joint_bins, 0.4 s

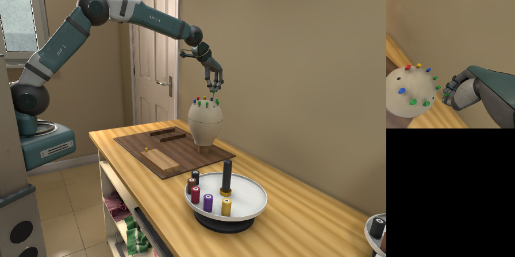R joints 36 32 74 37 -12, 609 -390 1123, -7 -10 -99, 89 -45 -2, 3, tips 15 36 124, 24 54 125, 6 55 124. Torso joints 647. Camera -417 -800 1308, 85 42 -32, 45 -89 3

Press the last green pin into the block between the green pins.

128 131 130 122 128 0 128 126 129 128 129 129 128 129 129 128
